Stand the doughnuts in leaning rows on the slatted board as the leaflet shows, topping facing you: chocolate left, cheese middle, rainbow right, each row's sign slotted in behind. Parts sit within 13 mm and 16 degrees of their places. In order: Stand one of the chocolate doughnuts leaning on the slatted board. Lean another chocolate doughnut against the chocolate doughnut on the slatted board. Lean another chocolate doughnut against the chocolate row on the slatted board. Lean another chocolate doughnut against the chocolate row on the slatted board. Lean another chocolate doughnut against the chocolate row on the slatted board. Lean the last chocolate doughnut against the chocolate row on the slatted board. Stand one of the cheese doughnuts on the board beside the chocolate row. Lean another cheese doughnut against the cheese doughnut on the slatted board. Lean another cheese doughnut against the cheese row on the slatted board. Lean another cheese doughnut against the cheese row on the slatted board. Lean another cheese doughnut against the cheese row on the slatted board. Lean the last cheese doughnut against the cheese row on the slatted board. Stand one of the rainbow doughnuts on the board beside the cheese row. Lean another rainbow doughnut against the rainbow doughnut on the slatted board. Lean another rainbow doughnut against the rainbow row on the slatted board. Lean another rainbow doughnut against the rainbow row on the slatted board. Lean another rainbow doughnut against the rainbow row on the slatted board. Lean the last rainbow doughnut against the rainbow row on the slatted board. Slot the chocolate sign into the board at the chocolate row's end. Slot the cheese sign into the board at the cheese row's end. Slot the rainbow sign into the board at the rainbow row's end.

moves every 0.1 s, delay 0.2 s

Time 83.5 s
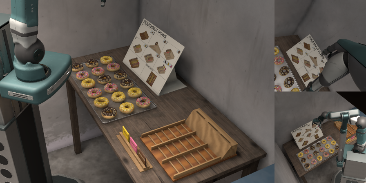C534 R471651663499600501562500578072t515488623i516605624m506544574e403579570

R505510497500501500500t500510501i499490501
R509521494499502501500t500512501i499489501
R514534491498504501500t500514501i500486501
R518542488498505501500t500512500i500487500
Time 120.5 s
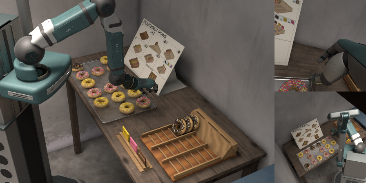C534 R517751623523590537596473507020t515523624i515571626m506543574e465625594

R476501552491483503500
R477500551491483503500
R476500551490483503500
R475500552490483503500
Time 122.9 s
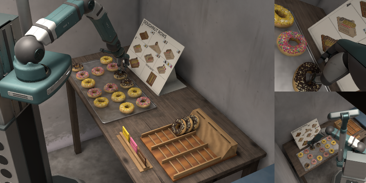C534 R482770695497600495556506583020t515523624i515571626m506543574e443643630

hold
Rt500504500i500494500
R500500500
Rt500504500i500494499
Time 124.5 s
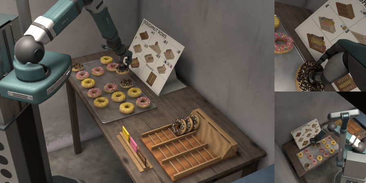C534 R488755682497600506568498573014t515526624i515566625m506544567e445627621

R523498451508516500500m500501498
R523499451508516499500
R523499451509516499500
R523499450509517499500
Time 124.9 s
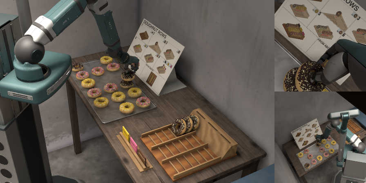C534 R498753660502598520585488551014t515526624i515565625m506544564e451623612

R522499451509517499500
R522499451509516498500
R522499452508516497500
R522499452508516497500
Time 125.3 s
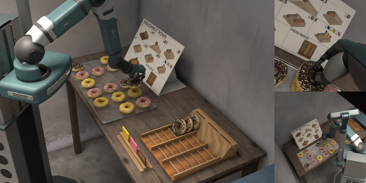C534 R507752641510594532594481528014t515526624i515565625m506545564e459623603

R522500451509516497500
R522500451509517497500
R521500451509516497500
R521499451509516496500
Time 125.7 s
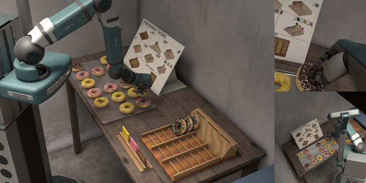C534 R516752624520590539597476505014t515526624i515565625m506545564e466626593

R522499451509516496500
R522499450509516496500
R522499450509516495500
R522499449509516494500
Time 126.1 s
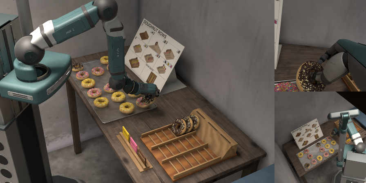C534 R525751605534583544594472480014t515526624i515565625m506545564e472630582

R522499448509515494500
R522500448509515494500
R522500448509515493500
R521501449508514493500
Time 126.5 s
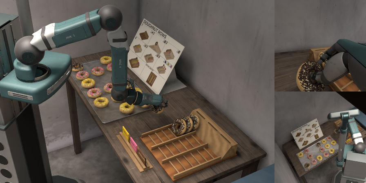C534 R536751582553572545583469453014t515526624i515565625m506544564e476635570

R521502452508513493500
R519504457507511493500
R514508466505508495500
R509510476503506497500
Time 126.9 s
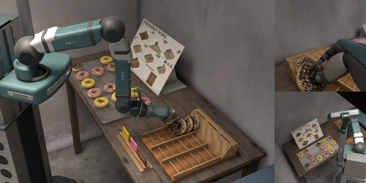C534 R544751566565562543572468438014t515526624i515565625m506544564e479642559

R504507486502503498500
hold
hold
hold
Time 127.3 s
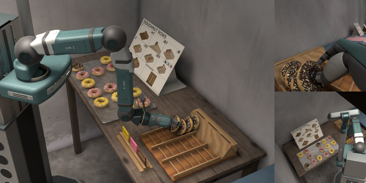C534 R546754559570559541567468433013t515526624i515565625m506544564e480647555

R500505499
R500510499
R500514499500500499500
R499514499
R498514499
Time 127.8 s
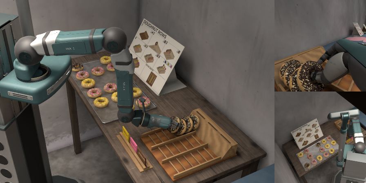C534 R547757559570558541567467433013t515526624i515565625m506544564e481651555

R499511499
R499507499
hold
hold
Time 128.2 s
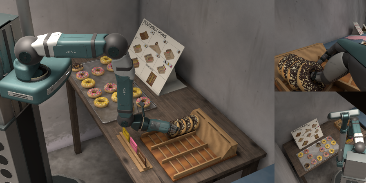C534 R546762559570558541567467433013t515526624i515565625m506544564e481655555

hold
R500500500t501503499i500497499
Rt500499500i500499500
Rt500498500i500502500
Rt500496500i500505500
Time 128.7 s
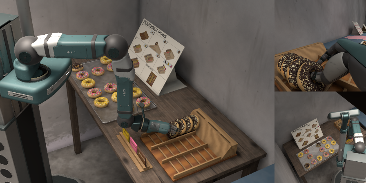C534 R546762559570558541567467433014t515526624i515565625m506544564e481656555

Rt500496500
Rt500498500i500504500m500500501
Rm500500502
Rm500499504
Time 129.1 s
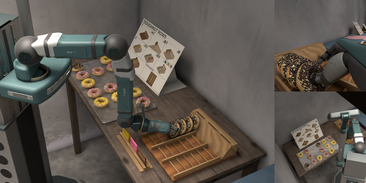C534 R546762559570558541567467433020t514522624i515570625m506544564e481656555

R496496498500500499500t501500500i500501500m500499505
R488490494500501499500m500500506
R481482496499501501500m500500502
R477472505498499502500m500500502
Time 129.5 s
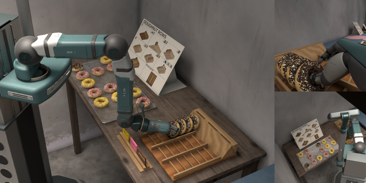C534 R545761558571558541566466433021t515522624i515571625m506543569e481654554

R473473519497496503500m500500502
R470482533495492504500
R468491542494489505500m500500502
R467496545494488506500m500500502
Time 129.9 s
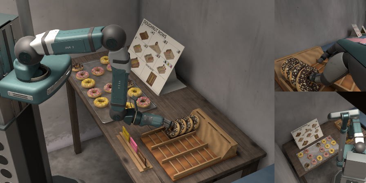C534 R534751562568561541569466436021t515522624i515572625m506543572e479642557

R466499546494487506500
R466500547493486505500
R467501547493485505500
R467500547493485505500
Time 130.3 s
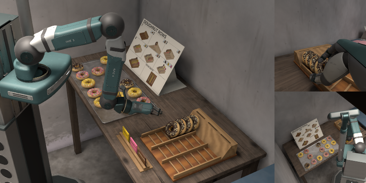C534 R520750579555570545581467452021t515522624i515572625m506543574e477636569

R466500547493484505500
R466500547493483504500
R467501547493483504500
R466501547493482504500
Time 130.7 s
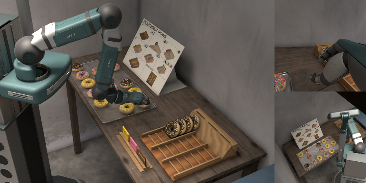C534 R506750598540579547591469474021t515522624i515572625m506543574e473632583

R466500547493482503500
R467500546493482503500
R467500546493482502500
R468500545493482502500
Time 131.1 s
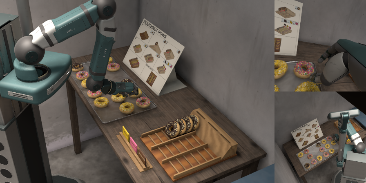C534 R492751616525585546596472501021t515522624i515572625m506543574e465628597

R467500544493482502500
R467500544493482501500
R467500544493482501500
R468500544493482501500
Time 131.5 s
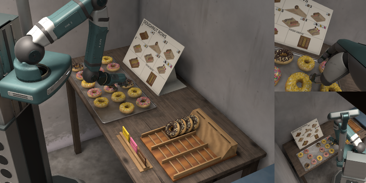C534 R478751634511590542593475528021t515522624i515572625m506543574e455624609

R467500545493482500500
R466500545493482500500
R466500545493482500500
R465500545493482500500
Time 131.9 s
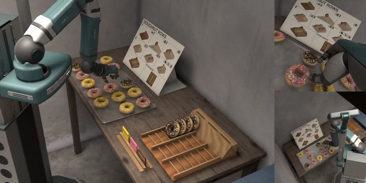C534 R463752653500595532580481556021t515522624i515572625m506543574e443620618

R464500546493482499500
R464500547493482499500
R464500547493483499500
R463500546493483499500
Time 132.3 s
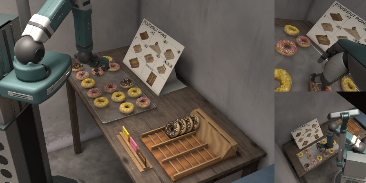C534 R451752669495597522565486574021t515522624i515572625m506543574e431618625

R463500546493483498500
R463500546494484498500
R462500546494484498500
R462500546494485498500
